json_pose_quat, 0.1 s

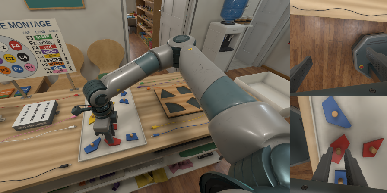R 469 -55 45, 0 0 -100, 89 -45 0, 28. L 390 411 228, 0 0 -100, 0 -100 0, 128. Base. Head -29 41. Camera 128 -39 556, 66 -37 -66, -48 -88 0
{"right": {"position": [0.469, -0.055, 0.045], "rotation": [0.001, 0.851, 0.526, 0.001], "gripper": 0.028}, "left": {"position": [0.390, 0.411, 0.228], "rotation": [0.001, 1.000, 0.000, -0.001], "gripper": 0.128}, "base": [0.000, 0.000, 0.000], "head": [-0.504, 0.715]}

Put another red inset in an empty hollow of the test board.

{"right": {"position": [0.469, -0.055, 0.032], "rotation": [0.001, 0.851, 0.526, 0.000]}, "left": {"rotation": [0.000, 1.000, 0.000, 0.000]}}
